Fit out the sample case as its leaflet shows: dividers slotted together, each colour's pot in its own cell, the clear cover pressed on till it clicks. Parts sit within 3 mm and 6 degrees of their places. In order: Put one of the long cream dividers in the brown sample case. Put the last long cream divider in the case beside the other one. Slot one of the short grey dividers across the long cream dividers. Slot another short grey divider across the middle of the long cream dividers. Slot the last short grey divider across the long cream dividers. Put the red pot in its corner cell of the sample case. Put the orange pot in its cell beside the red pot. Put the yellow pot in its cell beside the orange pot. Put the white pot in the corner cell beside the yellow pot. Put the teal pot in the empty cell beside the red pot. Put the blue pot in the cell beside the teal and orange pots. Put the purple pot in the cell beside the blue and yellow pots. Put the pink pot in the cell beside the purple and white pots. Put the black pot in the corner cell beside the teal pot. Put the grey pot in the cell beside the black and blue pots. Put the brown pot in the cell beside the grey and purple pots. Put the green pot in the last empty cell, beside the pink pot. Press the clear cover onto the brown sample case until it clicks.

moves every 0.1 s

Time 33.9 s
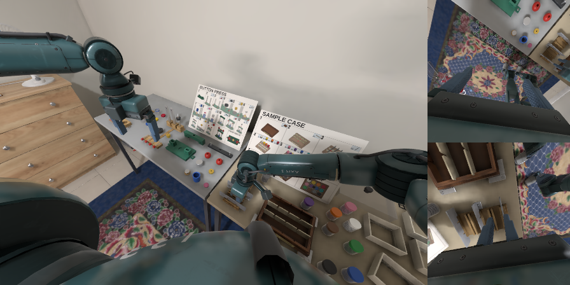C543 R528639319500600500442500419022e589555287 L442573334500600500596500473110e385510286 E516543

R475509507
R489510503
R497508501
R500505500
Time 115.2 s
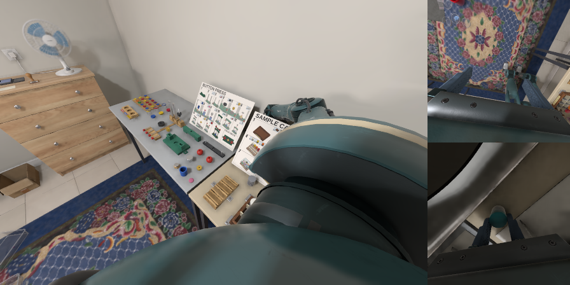C543 R575646408502600501525500403034e571557341 L380572229500600500571500571110e394510156 E455543

R499493499
R498487498
R496483499
R494482501
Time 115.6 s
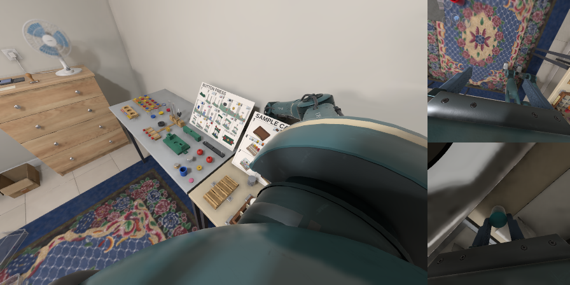C543 R574642407502600501525500403034e574553340 L380572229500600500571500571110e394510156 E455543

R490481503
R488481504
R489479505
R492478506
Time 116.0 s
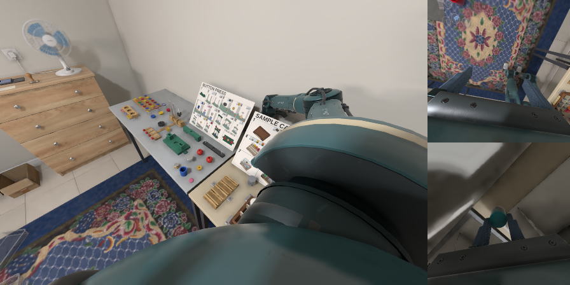C543 R570633409502600501525500403034e576549340 L380572229500600500571500571110e394510156 E455543

R495478506
R498477506
R500476503
R501475500
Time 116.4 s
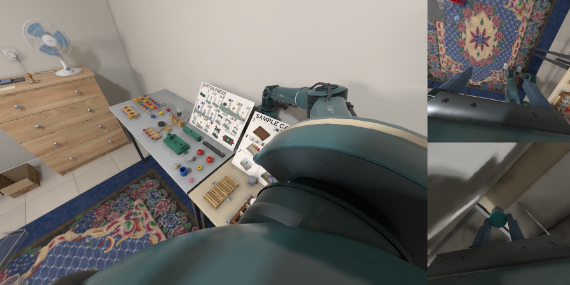C543 R569623411501600501525500403034e577546339 L380572229500600500571500571110e394510156 E455543

R502474497
R502474495
R502474495
R501472496
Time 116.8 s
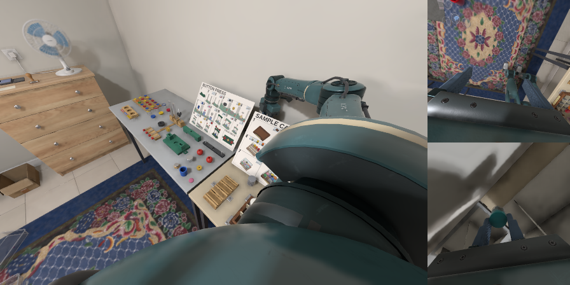C543 R569613409501600501524500403034e582543336 L380572229500600500571500571110e394510156 E455543

R500464497
R499454499
R499445499
R498441499
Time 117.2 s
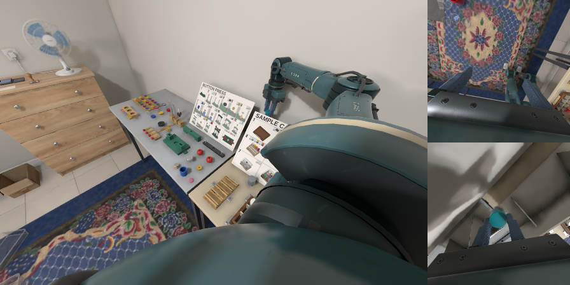C543 R569593408501600501524500403034e584540335 L380572229500600500571500571110e394510156 E455543

R494442496
R489448493
R482463486500498499500
R475480479500496499500
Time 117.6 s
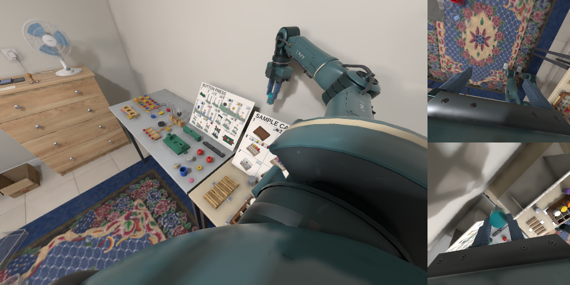C543 R566573406501600501525501403034e584538335 L380572229500600500571500571110e394510156 E455543

R466493470499491500500
R459501463499487500500
R455506460499485500500
R453509459499484501500
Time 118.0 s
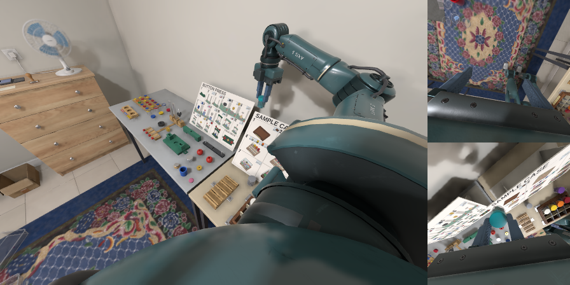C543 R549570390503600502541500409034e589538331 L380572229500600500571500571110e394510156 E455543

R452514459499484501500
R454519460499485501500
R455525460498485501500
R457528461498485501500
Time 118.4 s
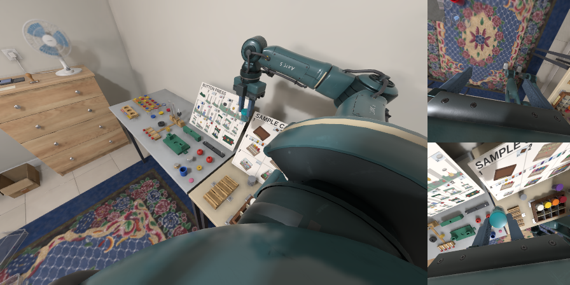C543 R532576375502600502559500419034e589538331 L380572229500600500571500571110e394510156 E455543

R458531463499485501500
R459532464499485501500e486503512
R460533464499485500500e481502515 Le500499500
R460534465500485500500e476503517
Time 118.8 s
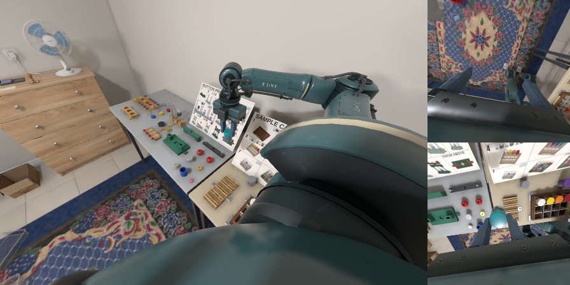C543 R514590360502600501575500434034e582540336 L380573229500600500571500571110e394510156 E455543

R460534465500484501500
R460534464499484501500
R462532466499486501500
R464530468500487500500
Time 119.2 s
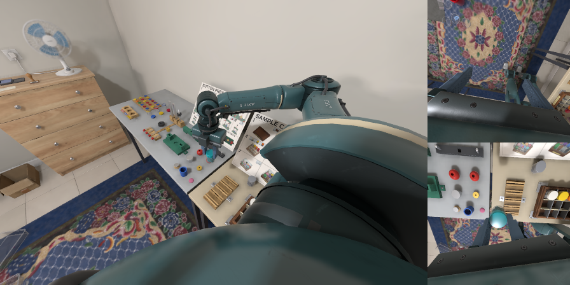C543 R494606343501600502589500455034e568544344 L380573229500600500571500571110e394510156 E455543

R472524475500489500500
R481516482500493501500
R491508491499497501500
hold
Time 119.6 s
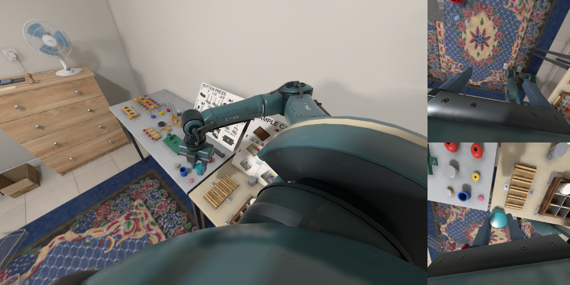C543 R486614335501600502594500466034e558548347 L380573229500600500571500571110e394510156 E455543

hold
hold
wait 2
B500500497
B500501493
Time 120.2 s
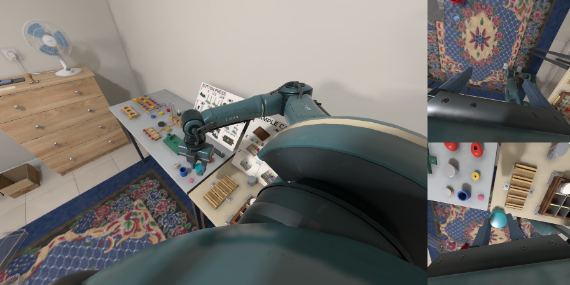C543 R486614335501600501594500466034e558548347 L380573229500600500571500571110e394510156 E455543

B499502489
B498502486
B498501486
B499501488
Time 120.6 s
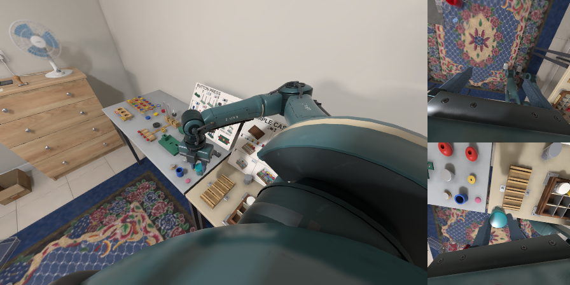C543 R486614335501600501594500466034e559548347 L380573229500600500571500571110e394510157 E455543

B500501493
hold
hold
hold
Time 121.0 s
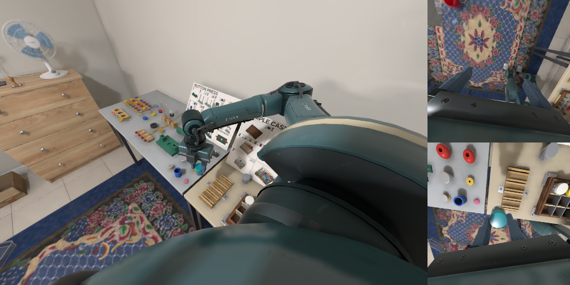C543 R486614335501600501594500466034e558548347 L380573229500600500571500571110e394510156 E455543

hold
hold
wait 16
B499503495
B498510483
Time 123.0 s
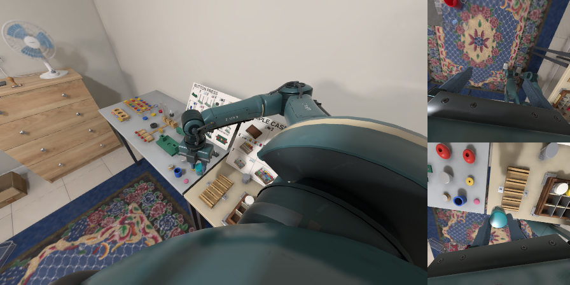C543 R485614335501600501594500466034e558548347 L380573229500600500571500571110e394510156 E455543

B497519470
B496526461
B495528457
B495525460
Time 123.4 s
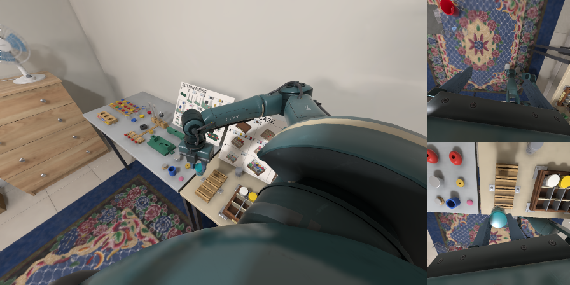C543 R486614335501600501594500466034e559548345 L380573229500600500571500571110e392510157 E455543

B496519470
B498510484
B500503493
B500499491
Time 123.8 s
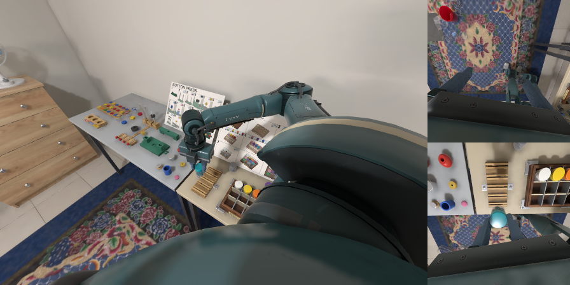C543 R486614335501600501594500466034e558549348 L380573229500600500571500571110e394510157 E455543

B499499481
B499501470
B498502460
B498502452
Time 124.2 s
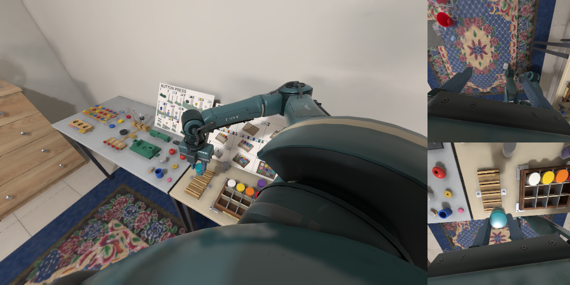C543 R486614335501600501594500466034e558548347 L380573229500600500571500571110e394510156 E455543

B497503444
B497503437
B497503431
B497503427
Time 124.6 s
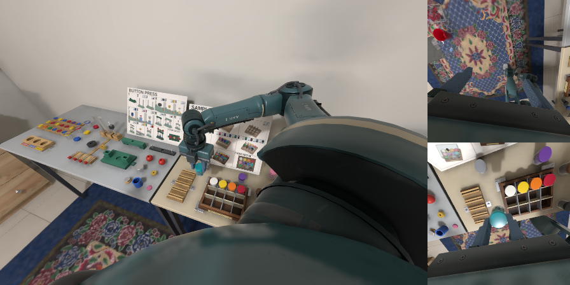C543 R486614335501600501594500466034e558548347 L380573229500600500571500571110e394510156 E455543

B497503423
B496503419
B496504419
B496504420
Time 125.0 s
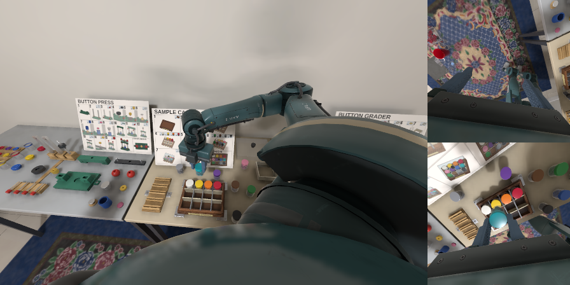C543 R486614335500600501594500466034e558548347 L380573229500600499571500571110e394510156 E455543

B497503421
B497503423
B497503427
B497503433
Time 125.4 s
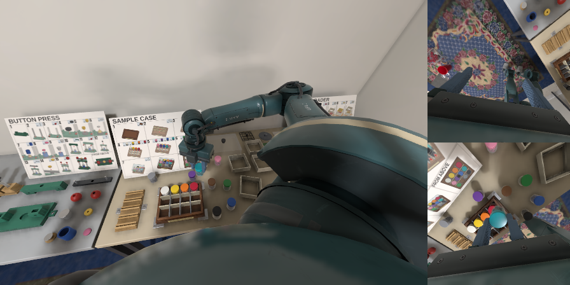C543 R486614335500600501594500466034e558548347 L380573229500600499571500571110e394510156 E455543

B497503439
B498502446
B498502454
B498501462
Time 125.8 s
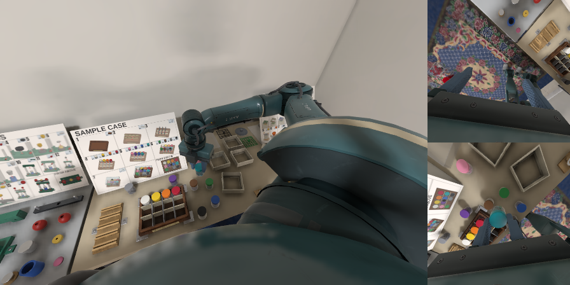C543 R486614335500600501594500466034e558548347 L380573229500600499571500571110e394510156 E455543

B499501472
B499501482
B500501491
hold
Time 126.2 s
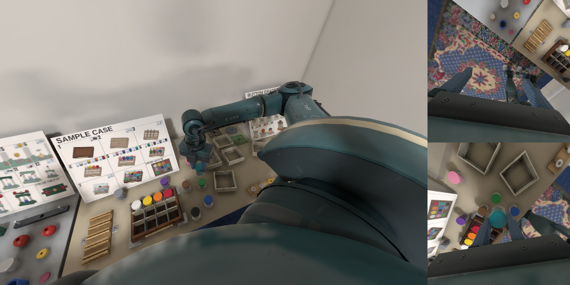C543 R486614335501600501594500466034e558548347 L380573229500600499571500571110e394510156 E455543

hold
hold
hold
R491504494
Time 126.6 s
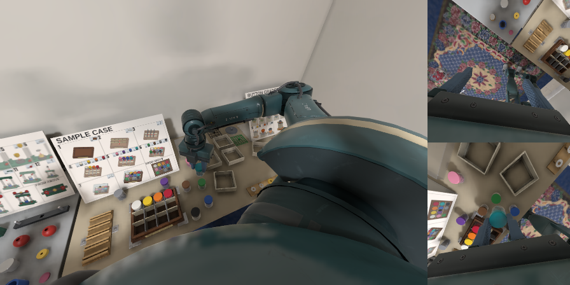C543 R486614335501600501594500466034e558548347 L380573229500600500571500571110e394510156 E455543

R480509487
R467515478
R458520472500501500500
R452522467
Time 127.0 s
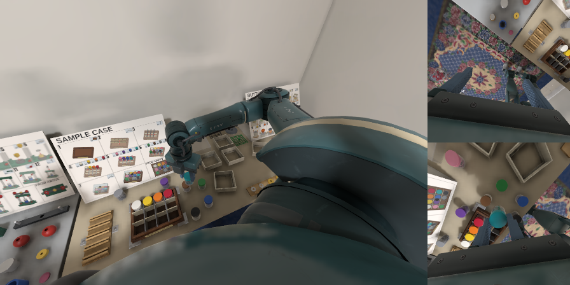C543 R475619328501600501594499466034e542554349 L380573229500600500571500571110e394510156 E455543

R452522468501501501500
R461521474501501501500
R474519482
R487513491
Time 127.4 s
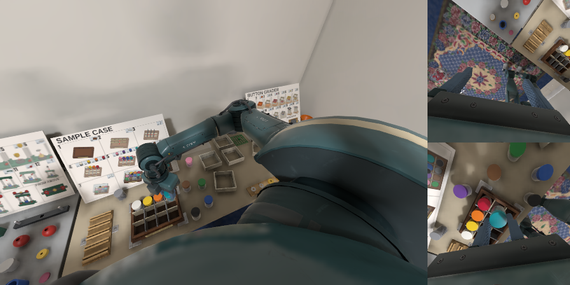C543 R457628315501600502593500464034e522562346 L380573229500600500571500571110e394510156 E455543

R495508497
R499504500
hold
hold
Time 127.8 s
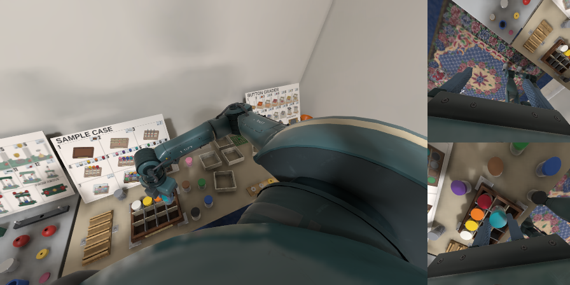C543 R455631314501600502593500464034e521563345 L380573229500600500571500571110e394510156 E455543

hold
hold
R501506501
R502512501
R502514500500501500500
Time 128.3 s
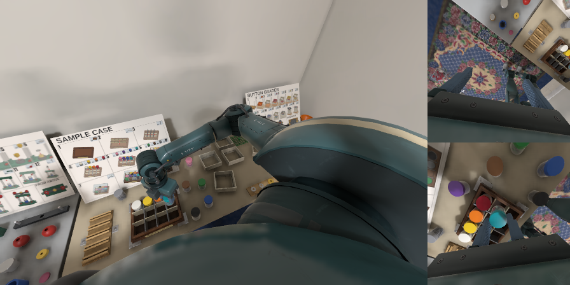C543 R455635314501600502593500464034e521564345 L380573229500600500571500571110e394510156 E455543

R501513500
R500512500
R500512500
R500513500
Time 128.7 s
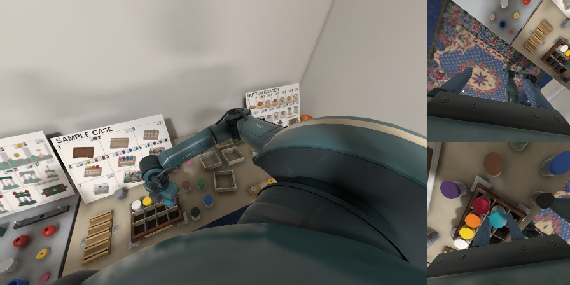C543 R455639314501600502593500463034e521567344 L380573229500600500571500571110e394510156 E455543

R500514500
R500512500
R500508500
hold
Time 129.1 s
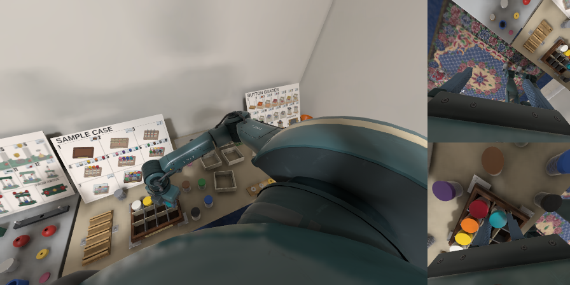C543 R455644314501600502593500463034e520569343 L380573229500600500571500571110e394510156 E455543

hold
hold
R500500500500500500514
hold
hold
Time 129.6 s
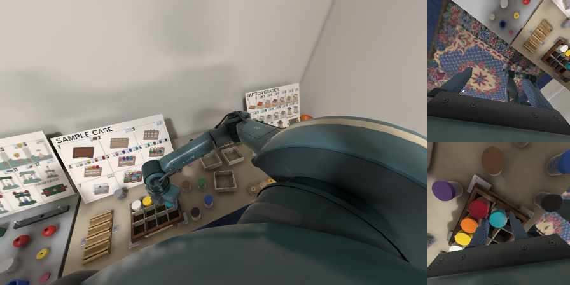C543 R455644314501600502593500463044e520569343 L380573229500600500571500571110e394510156 E455543

hold
R500496500
R500488500e500491504
R504484501
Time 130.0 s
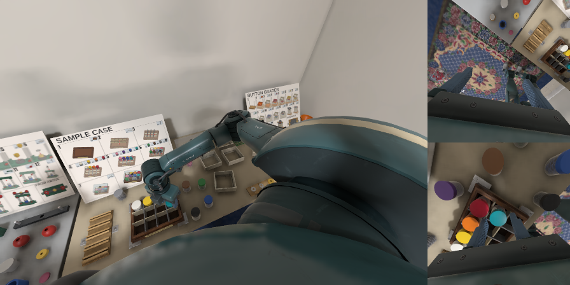C543 R455642314500600502593500463048e520568343 L380573229500600500571500571110e394510156 E455543

R512485501
R524489502499500500500
R538493504
R549497505
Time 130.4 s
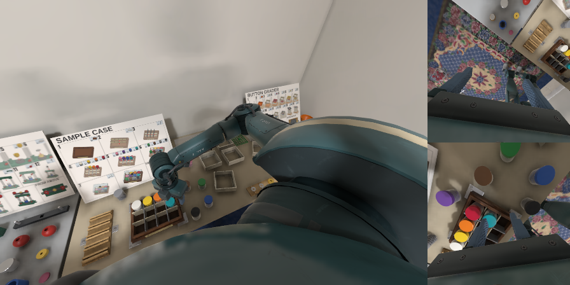C543 R463637315500600501593500463048e530564346 L380572229500600500571500571110e394510156 E455543

R554499505499500500500
R553501505
R549503505499500500500
R538506504
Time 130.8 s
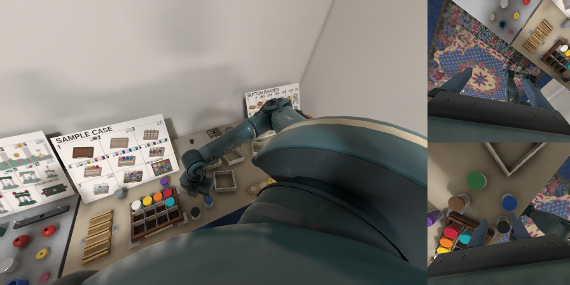C543 R485637317500600500593500463048e553559346 L380572229500600500571500571110e394510156 E455543

R522509502
R510510500
R503508500
R501504501
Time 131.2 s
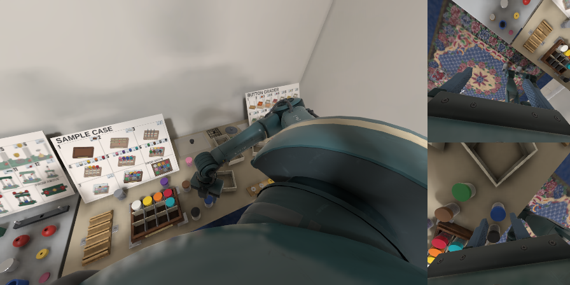C543 R494641318500600500593500463048e559559345 L380572229500600500571500571110e394510156 E455543

hold
R500500500
hold
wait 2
R500506500
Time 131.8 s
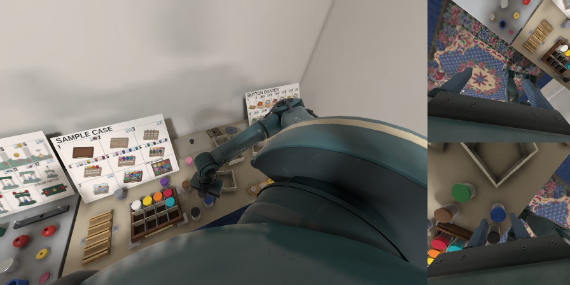C543 R494641318500600500593500463048e559559345 L380572229500600500571500571110e394510156 E455543

R500512500
R500514500
R500512500
R500507500
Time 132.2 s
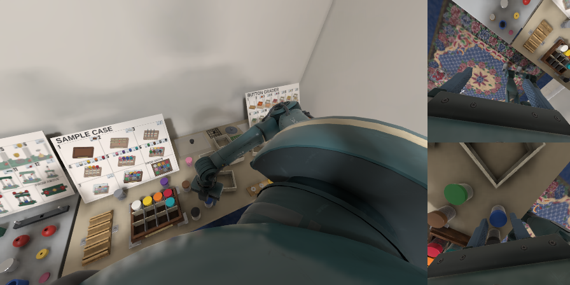C543 R494646318500600500593500463048e557562345 L380572229500600500571500571110e394510156 E455543

R500503500
hold
hold
R500500500500500500460
R500500500500500500460
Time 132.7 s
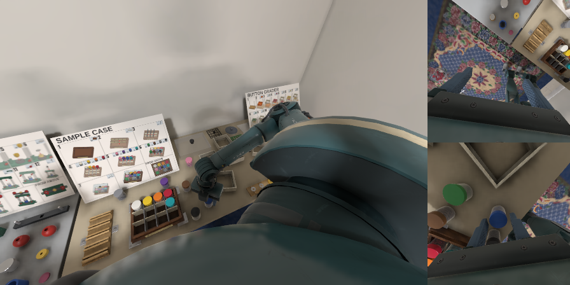C543 R494647318500600500593500463043e557562345 L380572229500600500571500571110e394510156 E455543

R500500500500500500460
R500500500500500500462
hold
hold
R500498500
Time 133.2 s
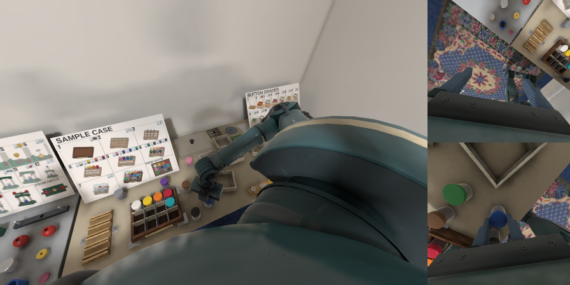C543 R494647318500600500593500463034e557562345 L380572229500600500571500571110e394510156 E455543

R500489500
R499478501
R496466500
R490460499e496484505
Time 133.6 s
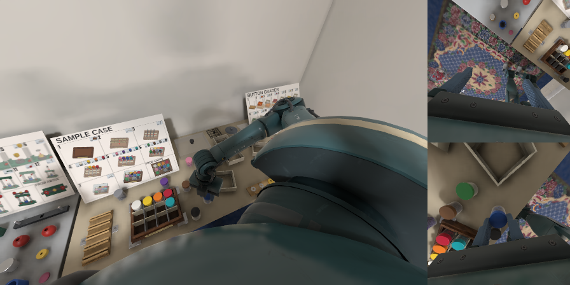C543 R493636318500600500593500463034e559559345 L380572229500600500571500571110e394510156 E455543

R478467497
R465478494
R452490492
R442496491
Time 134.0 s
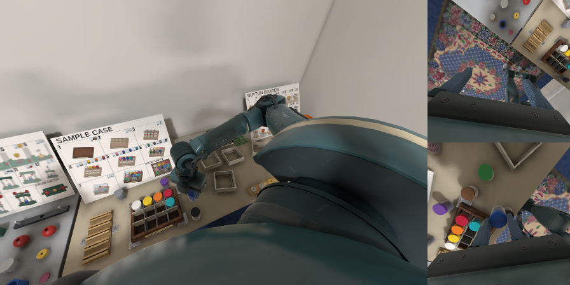C543 R479628316500600500593500463034e545558348 L380573229500600500571500571110e394510156 E455543

R438499490
R438500490
R445504491
R454507492
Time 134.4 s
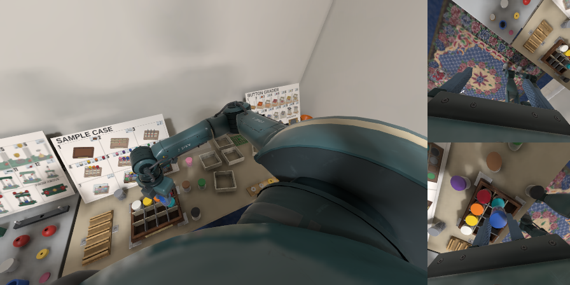C543 R454629312501600500593499463034e519562345 L380573229500600500571500571110e394510156 E455543

R471512495
R488516498
R498514501
R500509501
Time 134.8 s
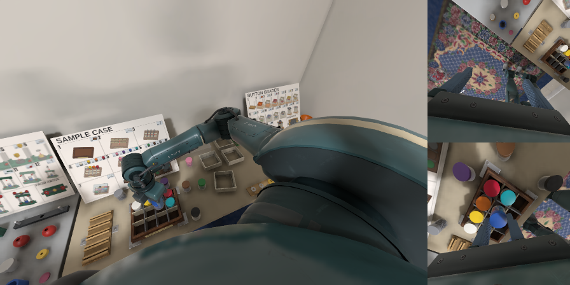C543 R446634310500600500593500463034e512565342 L380573229500600500571500571110e394510156 E455543

hold
hold
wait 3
R500504500
R500508499
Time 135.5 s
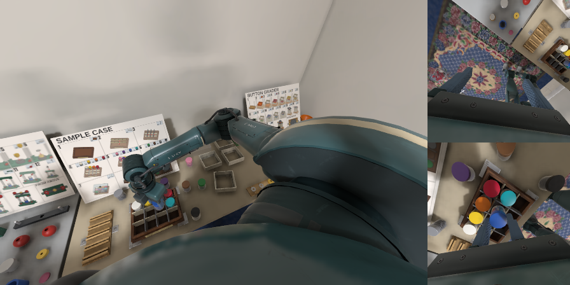C543 R446636310500600500593500463034e512566342 L380573229500600500571500571110e394510156 E455543

R500511499
R499512500
R500514500
R500515500
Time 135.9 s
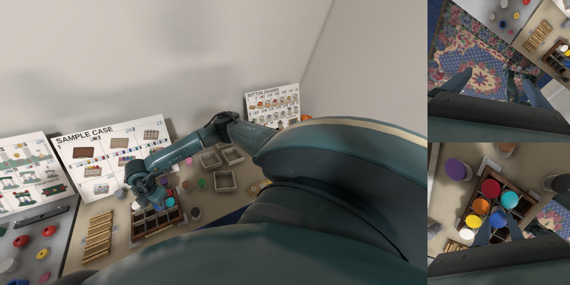C543 R445640310500600500593500463034e512568340 L380573229500600500571500571110e394510156 E455543

R500512500
R500507500
R500503500
hold
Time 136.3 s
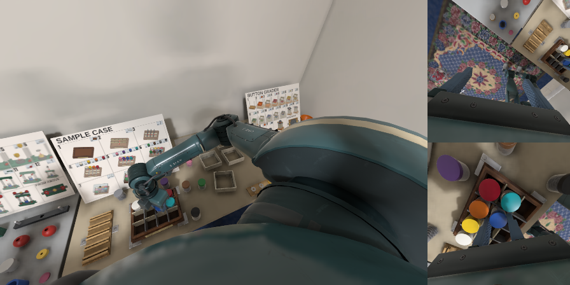C543 R446645310500600500593500463034e511570340 L380573229500600500571500571110e394510156 E455543

hold
R500500500500500500514
hold
hold
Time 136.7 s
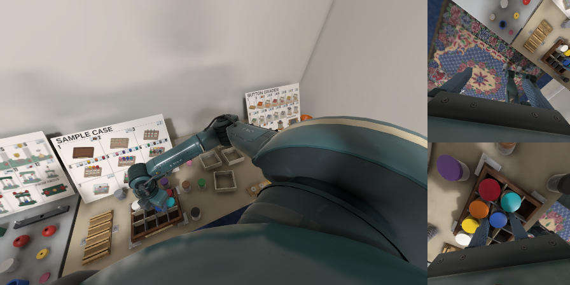C543 R446645310500600500593500463048e511570340 L380573229500600500571500571110e394510156 E455543

hold
R500499500
R500492500
R500484502
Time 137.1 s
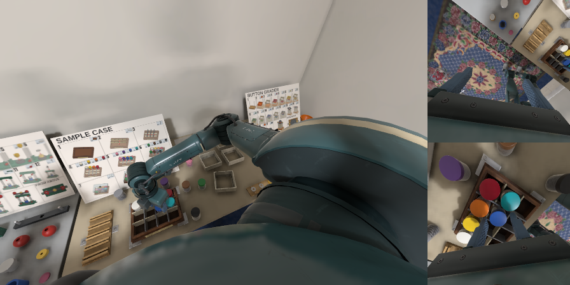C543 R445642310500600500593500463048e512570340 L380573229500600500571500571110e394510156 E455543

R499483509
R498486519
R495492535
R494496548
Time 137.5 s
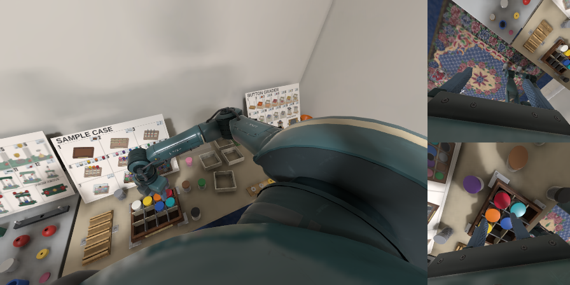C543 R444637319500600500593500463048e513566342 L380573229500600500571500571110e394510156 E455543

R494500552
R494504548
R496507534
R497509519
